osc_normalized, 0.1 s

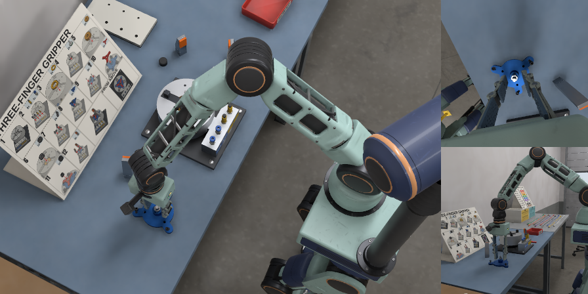R 459 219 48, 0 0 -100, 100 2 0, 40. Base. Camera 49 682 1849, 17 -35 -92, -89 -47 1

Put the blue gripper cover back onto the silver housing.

[-0.004, -0.001, -0.034, 0.000, 0.000, 0.000, 0.43, 0.000, 0.000, 0.000]
